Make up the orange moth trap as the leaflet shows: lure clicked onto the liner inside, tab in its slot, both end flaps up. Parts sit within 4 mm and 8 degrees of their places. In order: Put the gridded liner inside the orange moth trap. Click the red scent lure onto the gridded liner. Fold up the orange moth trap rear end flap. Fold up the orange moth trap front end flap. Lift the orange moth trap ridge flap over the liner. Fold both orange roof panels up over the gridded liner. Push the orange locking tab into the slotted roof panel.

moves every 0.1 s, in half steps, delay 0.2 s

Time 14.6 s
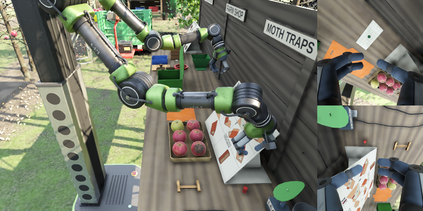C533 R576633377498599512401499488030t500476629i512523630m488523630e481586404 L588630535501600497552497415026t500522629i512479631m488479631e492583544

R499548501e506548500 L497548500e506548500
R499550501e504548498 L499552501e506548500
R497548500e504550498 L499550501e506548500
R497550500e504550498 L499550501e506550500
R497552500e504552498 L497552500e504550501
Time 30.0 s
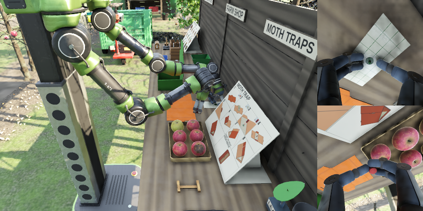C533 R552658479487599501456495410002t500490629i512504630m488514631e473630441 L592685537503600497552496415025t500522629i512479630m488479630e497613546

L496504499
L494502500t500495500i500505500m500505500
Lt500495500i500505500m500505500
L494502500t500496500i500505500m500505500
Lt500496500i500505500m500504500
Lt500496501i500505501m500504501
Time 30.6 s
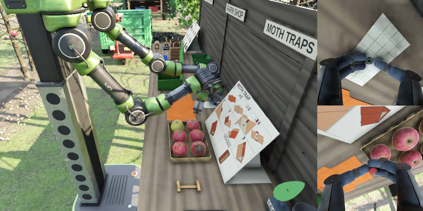C533 R552658479487599501456495410002t500490629i512504630m488514631e473630441 L592685537503600497552496415012t500515629i512486630m488486630e497614546

Lt500496501i500505501m500500501
Lt500496501i500505500m500499500
Lt500495501i500506500
Lt500495500i500506499
Lt500495500
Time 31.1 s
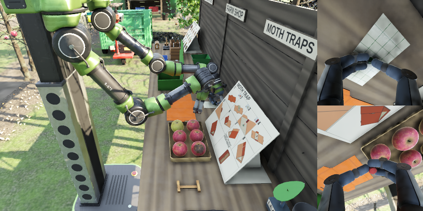C533 R552658479487599501456495410002t500490629i512504630m488514631e473630441 L592685537503600497552496415005t500510630i512490632m488486631e497614546

Lt500498498i500503497m500503499
Lt500496496i500505496m500506497
Lt500494495i500506495m500507497
hold
hold
L493498499i500505497
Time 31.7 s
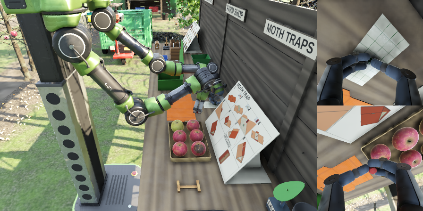C533 R552658479487599501456495410002t500490629i512504630m488514631e473630441 L592685537503600497552496415004t500510629i512492631m488486630e497614546

L493492499
L494480500
L496466499
L494448497
L484440494
L461444483
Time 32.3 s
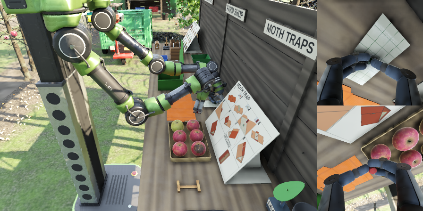C533 R552658479487599501456495410002t500490629i512504630m488514631e473630441 L592681537502600497552496415004t500510629i512492631m488486631e495615546

L434458474501498501500
L412472465501496501500
L405478461
L401482460500496500500
L402482461499496501500
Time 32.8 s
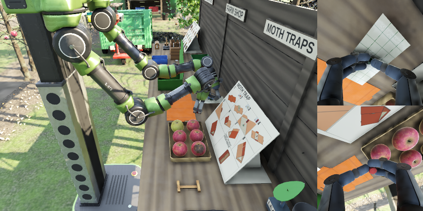C533 R552658479487599501456495410002t500490629i512504630m488514631e473630441 L579672532502600498553497416004t500510629i512492631m488486631e482626543

L401482460499496501500
L408484464499496501500
L432488473
hold
hold
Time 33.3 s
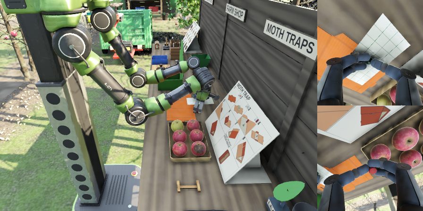C533 R552658479487599501456495410002t500490629i512504630m488514631e473630441 L560669524503600497556496417004t500510629i512492631m488486631e465635540

hold
hold
hold
B497502500
B487509499
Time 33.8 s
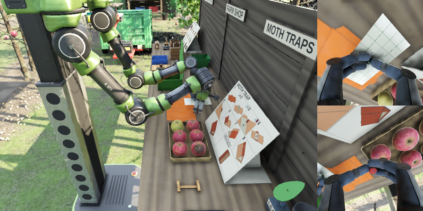C533 R552658479487599501456495410002t500490629i512504630m488514631e473630441 L559669524502600497556496417004t500510629i512492631m488486631e464636540

B474519499
Lm500507496 B463528498
B457533498
B456534498
B461530498
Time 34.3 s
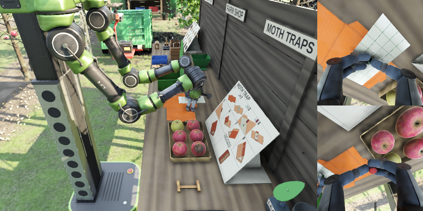C533 R538657489487599501456495410002t500490629i512504630m488514631e458630451 L545669533502600497555496417004t500510629i512492631m488486631e450636550

B471522498
Lt500495498i500504498 B484512499
Lt500496498i500503498m500506497
hold
hold
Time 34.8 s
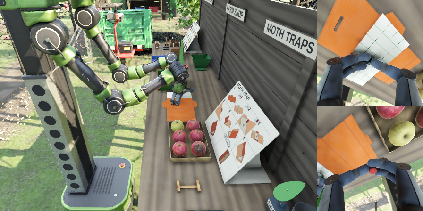C533 R525657499487599501455495411002t500490629i512504630m488514631e446630461 L532668544502600496555496417004t500510629i512492631m488486630e438635560

hold
hold
hold
hold
hold
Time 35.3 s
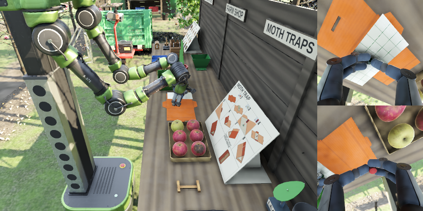C533 R525657498487599501455495411002t500490629i512504630m488514631e446630461 L533669543502600497555496417004t500510629i512492631m488486630e438636560

hold
hold
hold
hold
hold
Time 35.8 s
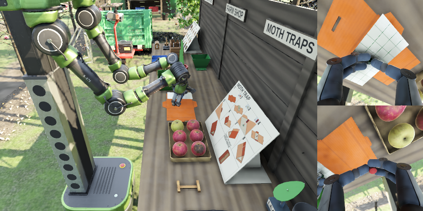C533 R526658498487599501455495411002t500490629i512504630m488514631e446630461 L533669543502600497555496417004t500510629i512492631m488486630e438636560

hold
hold
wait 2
L498520496t500495497i500502499
L498542493
L498558490
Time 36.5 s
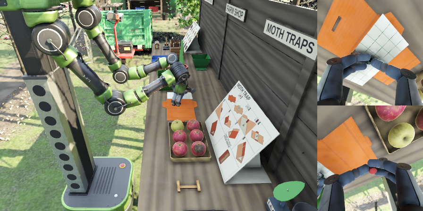C533 R526658498487599501455495411002t500490629i512504630m488514631e446630461 L533669543502600497555496417004t500510629i512492631m488486630e438636560

L500558492
L500550494
L498540496
L497530497
L499524499
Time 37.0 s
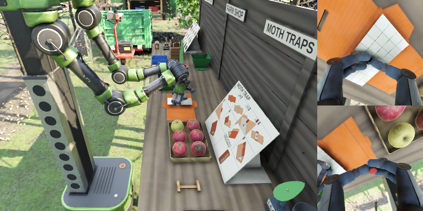C533 R526658498487599501455495411002t500490629i512504630m488514631e446630461 L533681542502600497555496417004t500510629i512492631m488486630e437636559

L499518499
L499514499
hold
hold
Lt500495497m500507496
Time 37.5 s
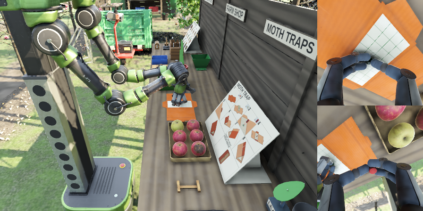C533 R526658498487599501455495411002t500490629i512504630m488514631e446630461 L533684541502600497555496417004t500510629i512492631m488486631e436636559

Lt500494497i500503499
Lt500493496i500504498
Lm500508496
L497502500t500497498i500502499m500504498
L497498500t500501500i500501500m500501500
L497494500t500502500i500498500m500498500
L497486500t500503500i500497500m500497500
L497468500t500505500i500494500m500495500
L497444500t500513500i500485499m500488500
R504498520501500496500 L488430510501498499500t500518500i500480499m500483502
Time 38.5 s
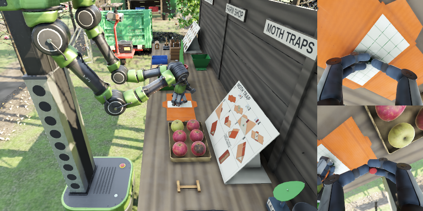C533 R526658498487599501455495411002t500490629i512504630m488514631e446630461 L533683541502600497555496417009t500513629i512489631m488483630e436636559

R514500559505500488500 L470424529503494500500i500484500m500488500
R524502595509502481500 L448434553504490501500i500491500m500495499
R529506616511502480500 L429448574509488502500t500503500m500500499
R527512623511502483500 L418462585509486502500
R526522622508500486500 L411468590510486501500
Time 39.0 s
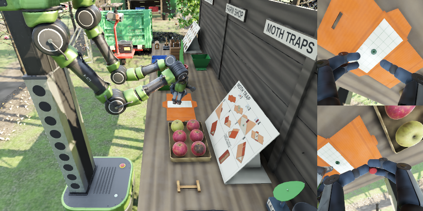C533 R529658511494600505455502411002t500490629i512504630m488514631e446629465 L527669549502600499559498419043t500531629i512471631m488470630e432638561

R523536619505500494500 L411470590510484501500
R519552613501500501500 L411470590511484502500
R511570597495502512500 L428476575509488502500
R500586576488500522500 L454484547506492503500
R493578551488500522500
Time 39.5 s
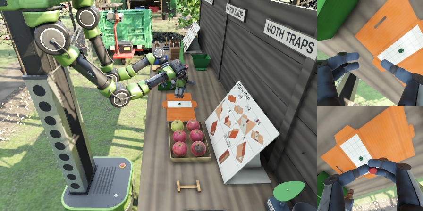C533 R534667535497600507455505411002t500490629i512504630m488514631e452623476 L509663567501600506567503426043t500531629i512470631m488470631e418641563

R493550526492500514500
R493522507
hold
R496498496500500500500
R497498497
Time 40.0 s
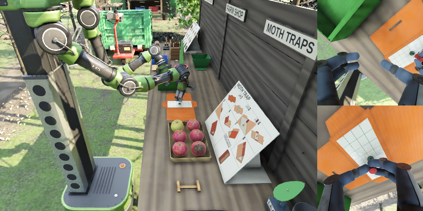C533 R533677542487599501454495411002t500490629i512504630m488514631e457616482 L507662570500600507568505427043t500531629i512470631m488470631e417641563

hold
hold
hold
hold
hold
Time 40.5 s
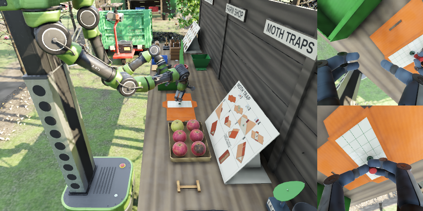C533 R533677542487599501455495411002t500490629i512504630m488514631e457616482 L507662570500600507568505427043t500531629i512470631m488470631e417641563

hold
R500504500
R501510501
R501512501
R500510500
R499508499
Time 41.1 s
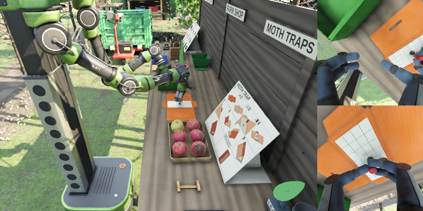C533 R534679542487599501455495411002t500490629i512504630m488514631e458615483 L507662570500600507568505427043t500531629i512470631m488470631e417641563

R499506499
R499504499
R497506500
R496506499
R497506497
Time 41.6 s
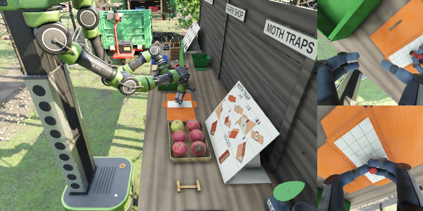C533 R534680542487599501455495411002t500490629i512504630m488514631e458615483 L506662570500600507568505427043t500531629i512470631m488470631e417641563

hold
hold
R499498499
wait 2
Rt500501500i500501501m500496498
Rt500501500i500501500m500499500
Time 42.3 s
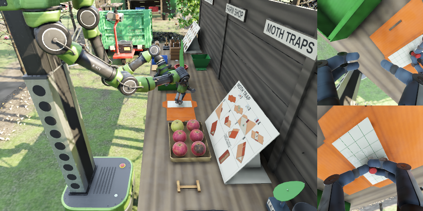C533 R534681542487599501455495411002t500490629i512504630m488514631e458615483 L507662570500600507568505427043t500531629i512470631m488470631e417641563

Rt500498500i500502500m500502500
Rt500497500i500503500m500503500
Rt500496499i500505500m500504499
Rt500492500i500514501m500507499
Rt500488501i500522501m500512499
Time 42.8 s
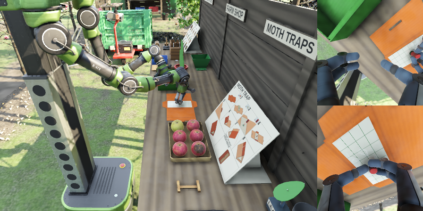C533 R534681542487599501455495411008t500487629i512505629m488518631e458615483 L507662570500600507568505427043t500531629i512470631m488470631e417641563

Rt500490501i500522501m500512499
Ri500519500m500508498
Ri500514500m500503498
Rt500499500i500509501m500499499
Ri500503502m500496500
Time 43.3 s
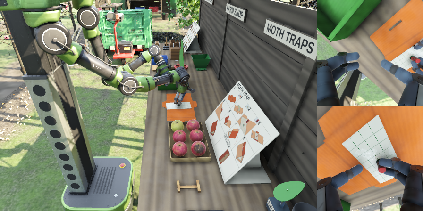C533 R534681542487599501455495411039t500476630i512529629m488534630e458615483 L507662570500600507568505427043t500531629i512470631m488470631e417641563

R497494497i500494501m500493501
R497488497i500491501m500492501
R497478497i500492500
R499466499m500496500
R499456499
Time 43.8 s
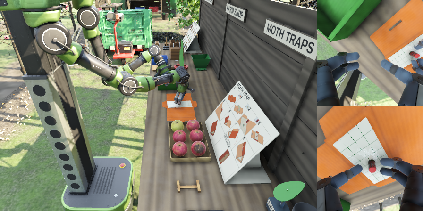C533 R533680542487599501455495411034t500475630i512526631m488526631e458615483 L507662570500600507568505427043t500531629i512470631m488470631e417641563

R499450499
R499458499
hold
R497488497
hold
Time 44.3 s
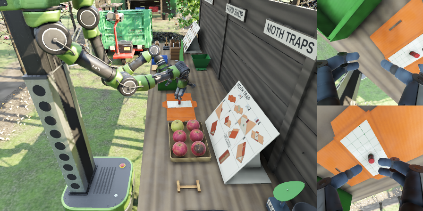C533 R534672542487599501455495411032t500475630i512524631m488524631e458616482 L506662570500600507568505427043t500531629i512470631m488470631e417641563

hold
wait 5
R487496482498500496500t500491500i500508500m500508500
R476494464495500490500t500483512i500516512m500517512
R468492449495500487500t500481515i500521516m500521516
R464492445494498486500
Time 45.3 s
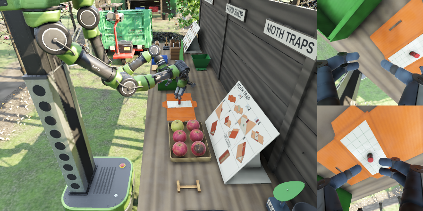C533 R532671540489599500454495411047t500467633i512531634m488531634e455618481 L507662570500600507568505427043t500531629i512470631m488470631e417641563

R467494448495498487500t500491506i500509505m500508505
R471500454494498489500
R480508468
R488514483
R495520493
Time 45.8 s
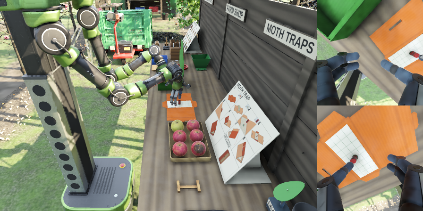C533 R527671530498600497455496411079t500451645i512548646m488547646e445627474 L506662570500600507568505427043t500531629i512470631m488470631e417641563

R496522496
R496522496
R493526496
R493530496
R491536495
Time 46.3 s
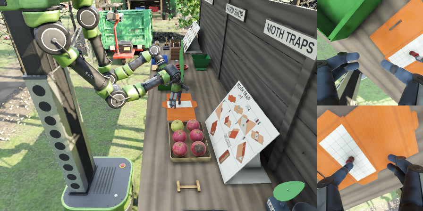C533 R526674530499600497455497411079t500451645i512548646m488547646e444628474 L506662570501600507568505427043t500531629i512470631m488470631e417641563

R491538495
R491542495t500499501
R490542493492500506500
R488542492t500499502
R490540490
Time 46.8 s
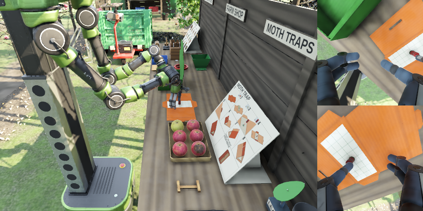C533 R526674529502600501455502411080t500451644i512548646m488547646e442629472 L506662570501600507568505427043t500531629i512470631m488470631e417641563

R490538490
R493526496
R497514500t500501503
R502500504t500503503
R502488504
